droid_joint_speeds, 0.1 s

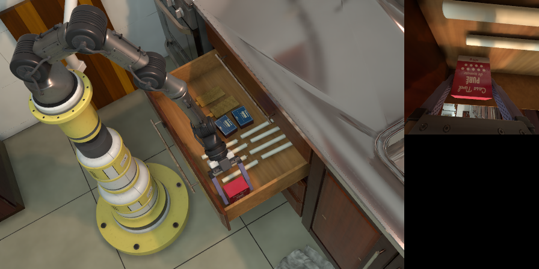R joints -19 65 73 28 74 -40 -19, 477 11 48, 54 -46 -71, 65 76 0, 80. Camera 722 -443 1268, -30 44 -85, 92 35 -15

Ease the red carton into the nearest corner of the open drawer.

[-0.41, -0.19, 0.22, 0.18, 0.19, -0.13, 0.27, 0.01]
